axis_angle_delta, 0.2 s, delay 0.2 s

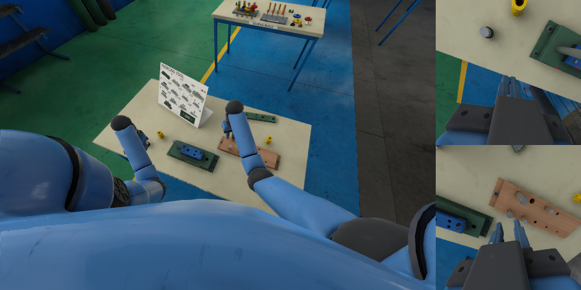R 539 7 168, 0 1 -100, 39 -92 0, 26. L 395 475 147, 0 1 -100, -2 -100 -1, 5. Base. Camera 94 4 875, 46 8 -88, 16 -99 0

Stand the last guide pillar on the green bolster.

right position: 0.0 0.4 0.0; rotation: -1.00 -0.01 0.01 0.3
left position: 0.0 0.4 -0.2; rotation: -0.99 -0.11 0.01 0.3; gripper: 0.8
base: -0.2 -1.9 -0.9
